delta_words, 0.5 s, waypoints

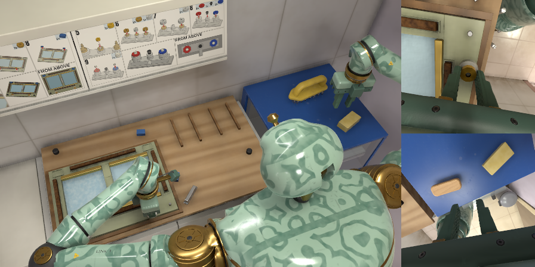R 452 878 764, 0 100 0, 99 0 11, 28. L -139 1036 477, 0 100 -1, 27 0 -96, 25. Base. Camera 1938, 1 81 59, 100 -1 0

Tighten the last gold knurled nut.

R right 0 L right 1 down 1 tipaway 1 ccw 43 open 10 B500500500
